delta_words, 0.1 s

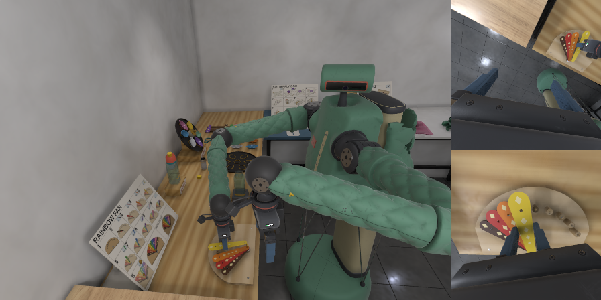R -65 867 784, 0 100 0, -12 0 99, 30. L 66 552 507, 0 100 0, -9 0 100, 110. Base. Camera 934, -3 47 88, 100 7 0

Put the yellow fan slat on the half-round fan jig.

R right 6 down 2 near 1 close 3 L right 0 tipaway 0 B500500500
